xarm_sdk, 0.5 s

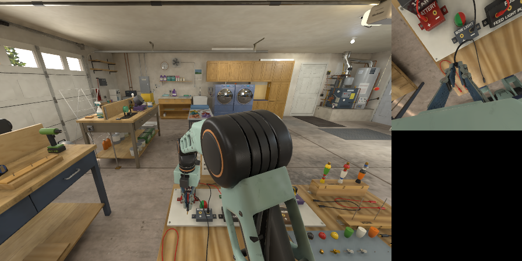R 483 174 166, -2 0 -100, -22 -97 0, 10. Base. Camera 13 136 682, 94 1 -34, 1 -100 0
arm.set_servo_cartesian([483.2, 173.8, 166.5, 179.7, 1.0, -12.9])
arm.set_gripper_position(63)
base.move(0.0, 0.0, 0.0)

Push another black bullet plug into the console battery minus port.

arm.set_servo_cartesian([577.5, 168.1, 167.2, 179.5, -20.2, -5.8])
arm.set_gripper_position(2)
